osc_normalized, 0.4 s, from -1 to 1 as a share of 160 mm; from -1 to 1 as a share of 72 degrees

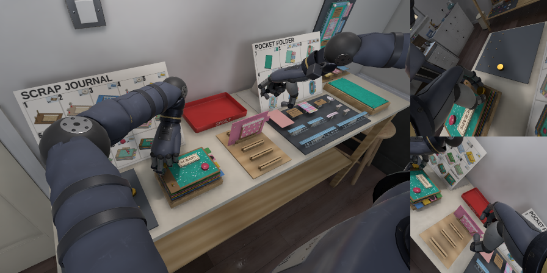R 470 -275 219, 0 0 -100, 94 35 0, 23, tips 16 20 107, 17 74 107, 6 44 74, -10 40 66, -22 39 59. L 512 84 80, 0 0 -100, 78 -63 0, 18, tips 15 -30 124, 23 -64 125, 7 -62 124, -10 -40 60, -20 -39 55. Base. Camera 106 206 598, 61 -39 -69, -50 -86 6

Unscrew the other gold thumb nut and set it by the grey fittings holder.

[0.000, 0.000, 0.000, 0.000, 0.000, 0.000, 0.51, 0.000, 0.000, 0.000, 0.000, 0.000, 0.000, 0.000, 0.000, 0.000, 0.000, 0.000, 0.000, 0.000, 0.000, 0.000, -0.003, 0.001, -0.001, -0.001, -0.003, 0.344, 0.93, 0.000, 0.000, 0.000, 0.000, 0.000, 0.000, 0.000, 0.000, 0.000, 0.001, -0.002, -0.007, -0.006, -0.007, -0.019, 0.000, 0.000, 0.000]
